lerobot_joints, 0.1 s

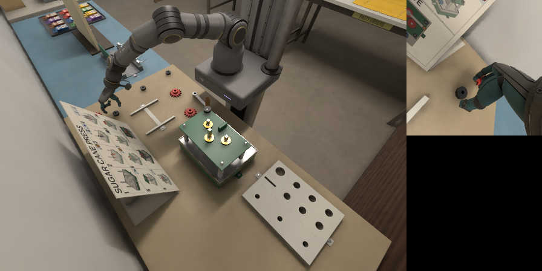R joints 9 66 -39 80 -81 -41 85, 548 -275 50, 0 0 -100, 100 -9 0, 37, tips 13 6 104, 13 73 105, 5 37 62. Torso joints 576. Base. Camera 654 456 718, -38 -40 -83, -71 70 -1
{"j1.pos": 9.3, "j2.pos": 66.5, "j3.pos": -39.2, "j4.pos": 80.4, "j5.pos": -80.6, "j6.pos": -40.7, "j7.pos": 85.5, "grip.pos": 46, "thumb_x.pos": 12.6, "thumb_y.pos": 5.5, "thumb_z.pos": 104.1, "index_x.pos": 13.2, "index_y.pos": 73.3, "index_z.pos": 105.2, "middle_x.pos": 5.2, "middle_y.pos": 36.5, "middle_z.pos": 62.4, "t1.pos": 575.6, "forward.pos": 0.0, "left.pos": 0.0, "turn_left.pos": 0.0}

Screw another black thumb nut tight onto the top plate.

{"j1.pos": 9.4, "j2.pos": 66.8, "j3.pos": -39.0, "j4.pos": 80.2, "j5.pos": -80.4, "j6.pos": -40.6, "j7.pos": 85.3, "grip.pos": 43, "thumb_x.pos": 12.6, "thumb_y.pos": 8.7, "thumb_z.pos": 104.1, "index_x.pos": 12.7, "index_y.pos": 70.3, "index_z.pos": 105.2, "middle_x.pos": 5.3, "middle_y.pos": 36.8, "middle_z.pos": 61.7, "t1.pos": 575.6, "forward.pos": 0.1, "left.pos": -0.2, "turn_left.pos": 0.0}
